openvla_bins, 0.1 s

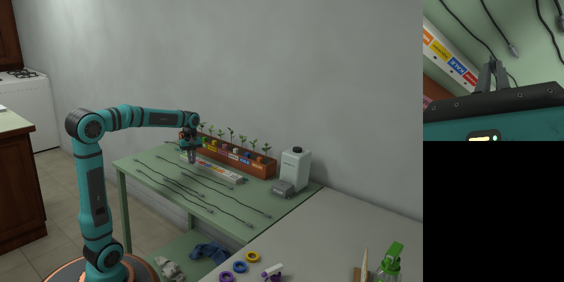R -103 105 1740, 4 94 33, -93 15 -32, 12. Base. Camera 816, 1 -93 -37

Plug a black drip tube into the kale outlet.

118 137 131 128 134 131 0 128 128 128
